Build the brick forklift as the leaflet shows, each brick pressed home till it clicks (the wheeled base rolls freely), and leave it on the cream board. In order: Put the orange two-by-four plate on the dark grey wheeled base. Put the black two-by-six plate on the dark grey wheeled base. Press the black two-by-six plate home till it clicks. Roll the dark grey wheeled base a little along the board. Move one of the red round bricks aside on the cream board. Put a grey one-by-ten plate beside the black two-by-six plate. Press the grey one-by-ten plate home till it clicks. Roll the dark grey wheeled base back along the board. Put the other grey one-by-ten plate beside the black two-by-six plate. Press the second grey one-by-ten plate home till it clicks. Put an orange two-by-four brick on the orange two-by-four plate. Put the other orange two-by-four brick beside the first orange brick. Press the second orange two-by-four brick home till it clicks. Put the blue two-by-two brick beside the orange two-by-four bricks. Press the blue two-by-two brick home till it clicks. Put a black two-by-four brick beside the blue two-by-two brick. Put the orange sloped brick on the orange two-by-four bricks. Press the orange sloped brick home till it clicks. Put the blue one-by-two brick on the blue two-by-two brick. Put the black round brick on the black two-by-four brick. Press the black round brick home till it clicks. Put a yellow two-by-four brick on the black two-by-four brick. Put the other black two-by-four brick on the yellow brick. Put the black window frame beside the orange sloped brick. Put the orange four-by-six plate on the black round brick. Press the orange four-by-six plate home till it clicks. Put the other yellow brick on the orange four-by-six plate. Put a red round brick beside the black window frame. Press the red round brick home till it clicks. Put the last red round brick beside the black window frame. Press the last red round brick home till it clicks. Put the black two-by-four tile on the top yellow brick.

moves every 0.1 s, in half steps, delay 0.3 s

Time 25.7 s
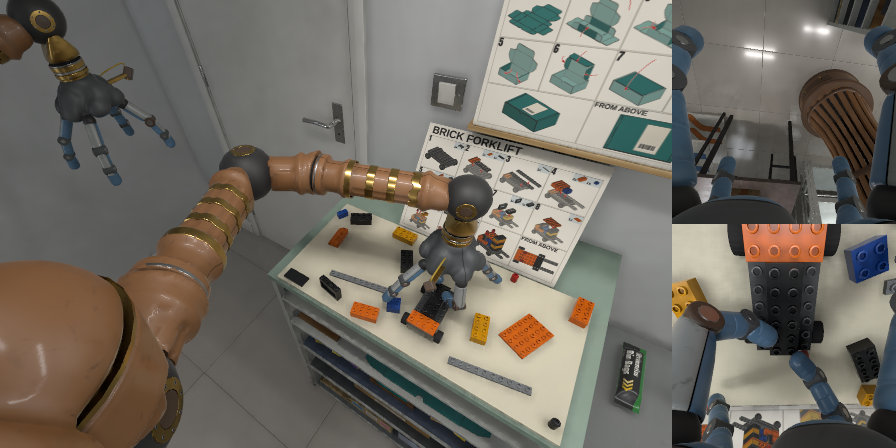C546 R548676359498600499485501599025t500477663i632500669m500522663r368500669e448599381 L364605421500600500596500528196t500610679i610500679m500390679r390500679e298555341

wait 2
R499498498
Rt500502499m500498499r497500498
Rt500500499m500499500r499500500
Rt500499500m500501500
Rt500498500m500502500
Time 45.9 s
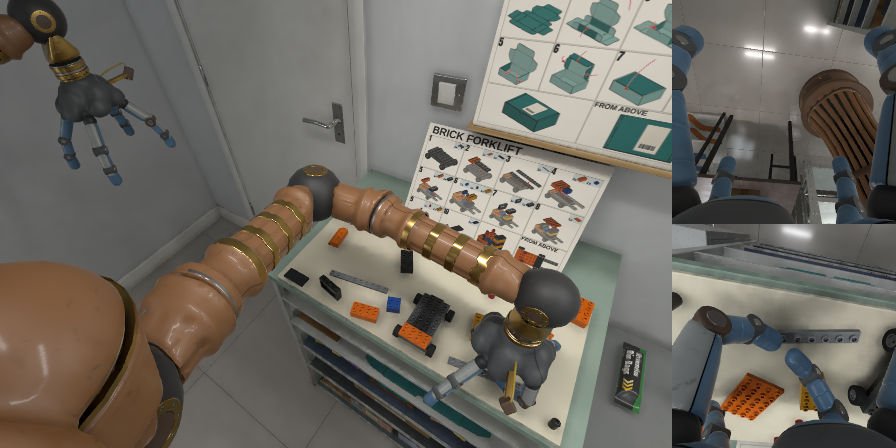C546 R564683312499600500467500594012t500484663i646500657m500516663r360500663e480608372 L364606421500600500596500528196t500610679i610500679m500390679r390500679e298555341

Rr493500494
hold
Rt500503500m500497500
Rt500505500m500495500r497500497
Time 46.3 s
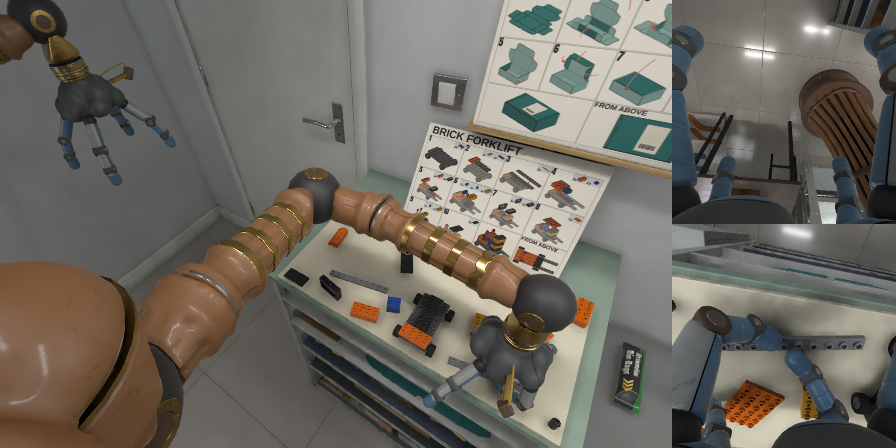C546 R564685312500600500467499594012t500484663i646500657m500516663r361500663e480609372 L364606421500600500596500528196t500610679i610500679m500390679r390500679e298555341

Rt500505500m500495500
Rt500505500m500495500
Rt500505500m501495500
Rt500501499i500500501m501498498r501500500
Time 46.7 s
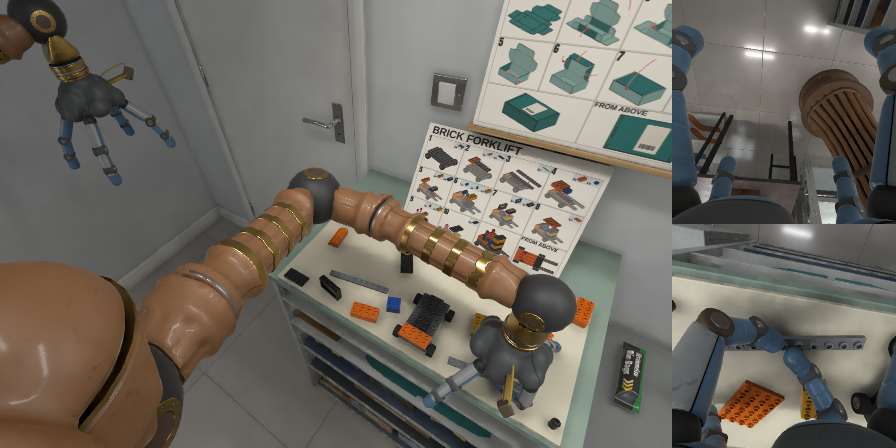C546 R564685312500600500467500594004t500488663i646500657m499512663r354500658e480609372 L364606421500600500596500528196t500610679i610500679m500390679r390500679e298555341

Rt500502497i495500505m501494495r506500505
Rt500503496i493500506r508500506
Rt500504497i491500508m500493496r508500506
Ri492500506m500494496r508500506
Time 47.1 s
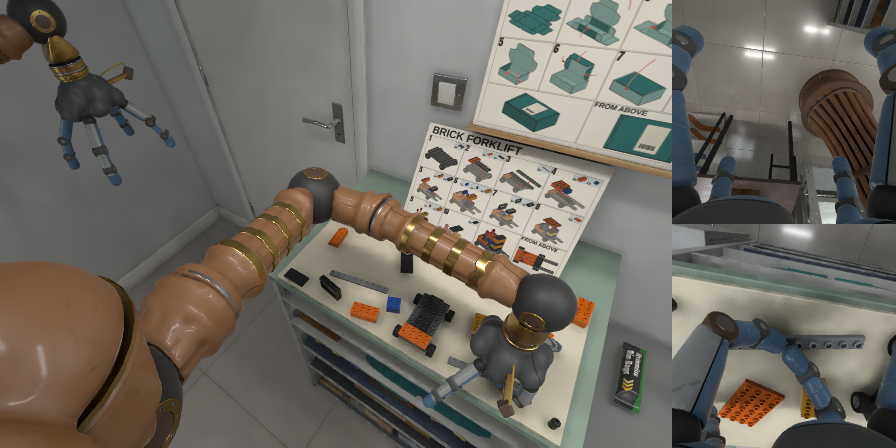C546 R564685312500600500467499594003t500489663i646500658m500511663r356500659e480609372 L364606421500600500596500528196t500610679i610500679m500390679r390500679e298555341

Ri492500506r507500505
Ri493500505r507500505
Ri494500504r508500505
R499498498r507500505
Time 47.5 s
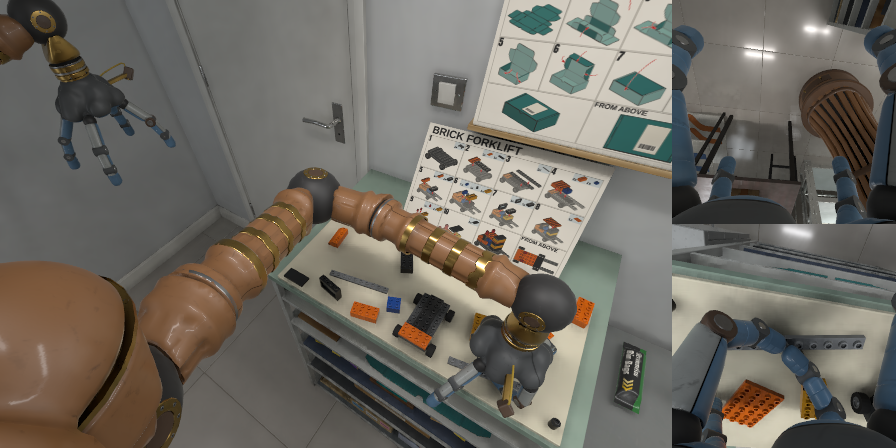C546 R564685312500600500467500594002t500489663i634500668m500511663r367500667e480609372 L364606421500600500596500528196t500610679i610500679m500390679r390500679e298555341

R499488498i497500502r507500504
R499476498i497500502r507500504
R499454498
R499434498
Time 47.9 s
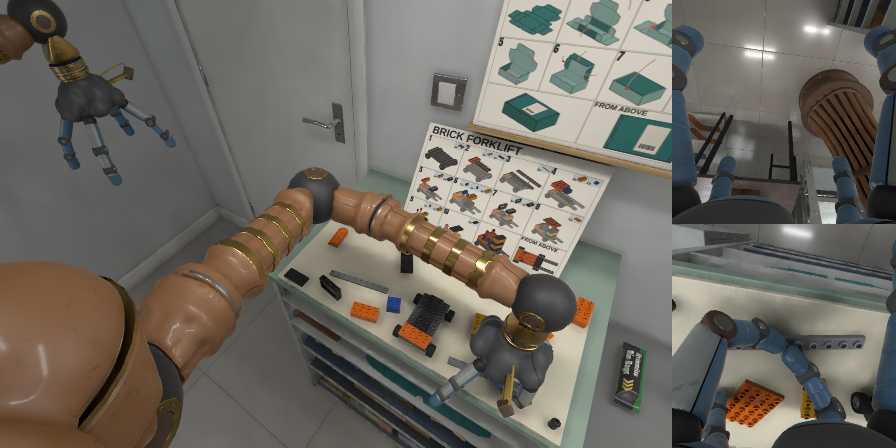C546 R564683312500600500467500594002t500489663i629500671m500511663r375500672e480609372 L364606421500600500596500528196t500610679i610500679m500390679r390500679e298555341

R499416498e500466506
R499408498500498500500
R499420498500496500500
R498438501500490500500
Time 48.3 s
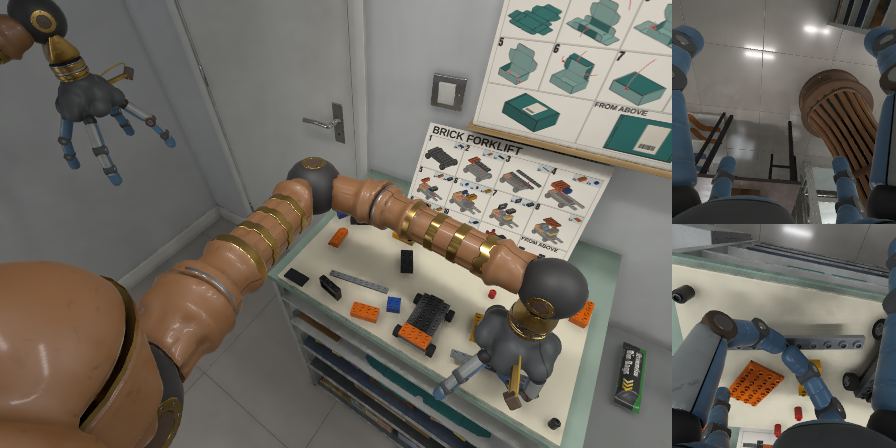C546 R564670312500600500467500594002t500489663i627500672m500511663r379500674e481602373 L364605421500600500596500528196t500610679i610500679m500390679r390500679e298555341

R493454508499478502500
R490466514499464502500
R486476519500450500500
R483480524500442500500
